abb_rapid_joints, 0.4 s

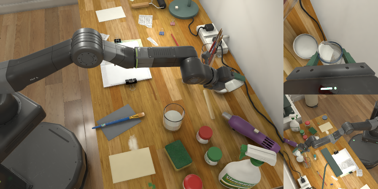R joints 51 80 16 9 24 95, 627 -779 93, 60 -63 -50, 14 -53 84, 71. Torso joints 356. Camera -77 -783 871, 48 30 -82, 53 -85 0
MoveAbsJ [50.9,79.7,16.0,9.0,24.3,94.9], vmax, fine, tool0;
g_MoveTo 71.2;
Set_torso [356.3];

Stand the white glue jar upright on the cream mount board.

MoveAbsJ [51.2,79.3,15.9,8.2,26.4,110.8], vmax, fine, tool0;
g_MoveTo 61.3;
